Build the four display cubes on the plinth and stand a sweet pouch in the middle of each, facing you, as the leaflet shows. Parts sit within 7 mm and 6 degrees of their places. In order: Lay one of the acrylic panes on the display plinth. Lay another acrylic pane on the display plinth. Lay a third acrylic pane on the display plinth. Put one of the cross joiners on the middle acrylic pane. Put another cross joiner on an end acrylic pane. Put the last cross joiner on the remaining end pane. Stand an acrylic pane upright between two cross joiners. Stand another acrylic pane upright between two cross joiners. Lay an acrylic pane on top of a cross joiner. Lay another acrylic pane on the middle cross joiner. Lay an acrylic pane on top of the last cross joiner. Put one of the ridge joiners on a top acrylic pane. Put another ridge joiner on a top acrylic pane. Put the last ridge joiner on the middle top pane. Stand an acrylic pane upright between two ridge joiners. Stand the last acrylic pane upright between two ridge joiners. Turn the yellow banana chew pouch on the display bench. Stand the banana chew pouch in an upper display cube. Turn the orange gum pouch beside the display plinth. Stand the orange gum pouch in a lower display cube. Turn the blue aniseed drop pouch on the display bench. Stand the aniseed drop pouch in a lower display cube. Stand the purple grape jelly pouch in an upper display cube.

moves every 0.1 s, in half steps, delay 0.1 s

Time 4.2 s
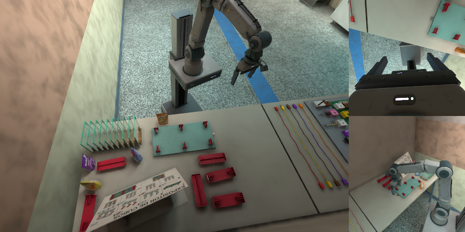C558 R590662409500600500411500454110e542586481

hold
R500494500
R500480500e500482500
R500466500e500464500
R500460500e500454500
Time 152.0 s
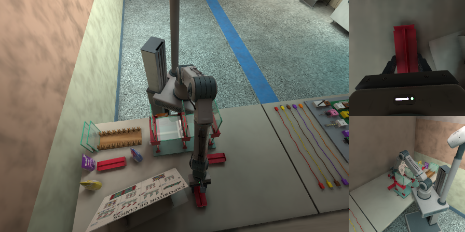C558 R531740278506592461401500485055e525616354

R510442506506500499500
R521446513511500496500
R542442520514500492500
R552434530515502489500
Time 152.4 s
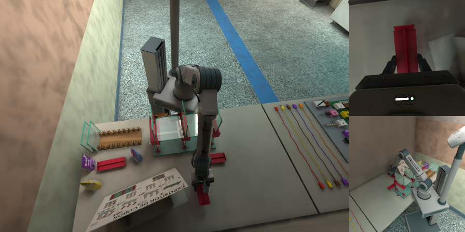C558 R535729280509594467401505485055e529609360

R544422537513506483500
R525416539513514479500
R505418536515528475500
R495424535522542474500
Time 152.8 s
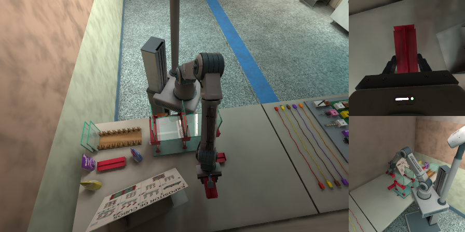C558 R542714287518595473402517493055e529601367

R491424536525552471500
R483418535525556471500
R474410538527558470500
R469406539527556470500
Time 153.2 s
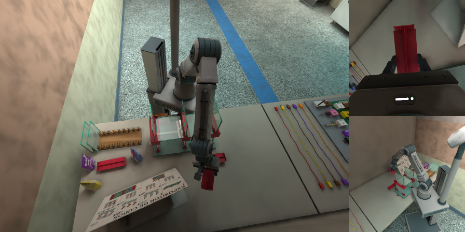C558 R539698294529594481412534533055e526593377

R463400540526556473500
R457394541525558476500
R455396545525556483500
R453404546524552493500
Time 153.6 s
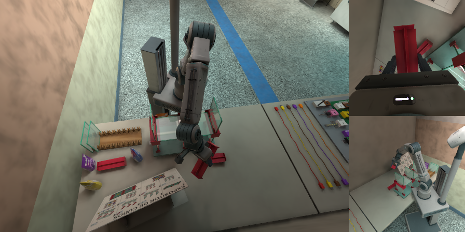C558 R530674304539591484445537575055e521584392

R452416544523546503500
R450428545524546509500
R440436551526550513500
R430440555529556513500
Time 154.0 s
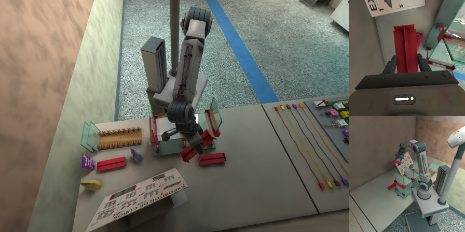C558 R519658314530595488473521594055e518579404

R425446558530558515500
R424452556530560515500
R425460553528562516500
R424468552529562518500
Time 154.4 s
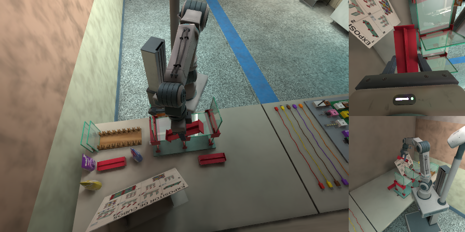C558 R504648325517599498515500599055e516578411

R426476548527562519500
R428484547526562517500
R428494547524562518500
R427502550524562521500
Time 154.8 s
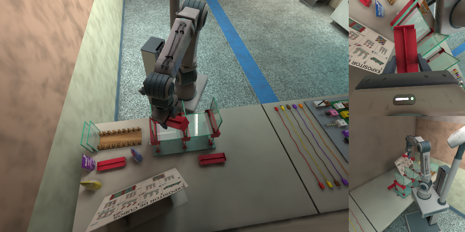C558 R488644335506599511557487581055e515578411

R430514550525562523500
R435524554523562524500
R438532557521562525500
R447536556520558526500
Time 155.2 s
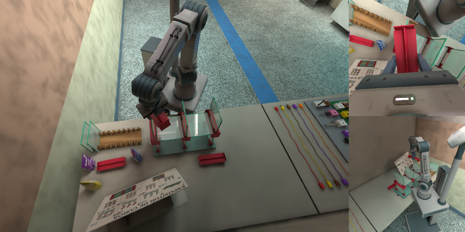C558 R474648346499596527588489545055e515578408

R462536543520552526500
R480534525518542522500
R492532510511526515500
R498532504504512507500
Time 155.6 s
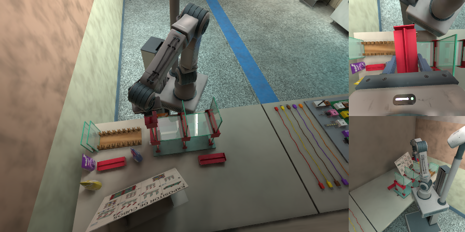C558 R469656353494592539599499516055e517580403

R501520502501504502500
hold
hold
R500500500
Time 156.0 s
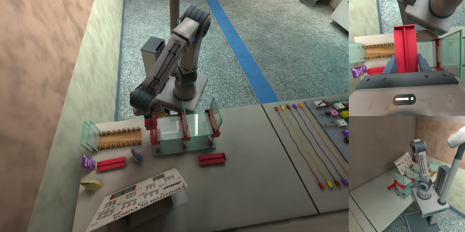C558 R469658353494592539599500514055e517580402

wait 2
R500500500
R501502497502500499500
R500506496
R501508497
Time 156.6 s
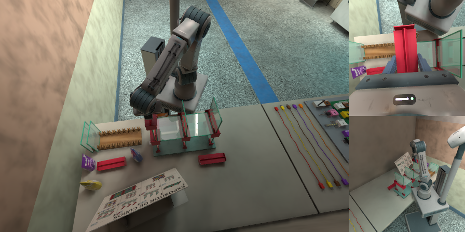C558 R469659353495591540599500514055e517580401

R500508500
R501508502
R500510500
R499512498
